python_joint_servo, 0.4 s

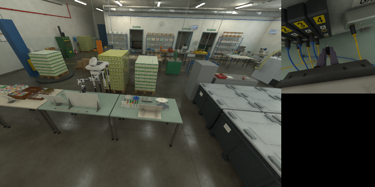R joints 44 97 -91 95 69 -67 57, 903 40 120, 57 1 -82, 1 -100 -1, 13. Torso joints 607. Base. Camera 2368 1304 1331, -83 -6 -55, -10 99 3
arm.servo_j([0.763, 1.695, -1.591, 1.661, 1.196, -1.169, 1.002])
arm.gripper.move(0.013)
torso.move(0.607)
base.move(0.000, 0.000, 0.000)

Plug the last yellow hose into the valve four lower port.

arm.servo_j([0.737, 1.666, -1.609, 1.611, 1.173, -1.148, 0.980])
arm.gripper.move(0.000)
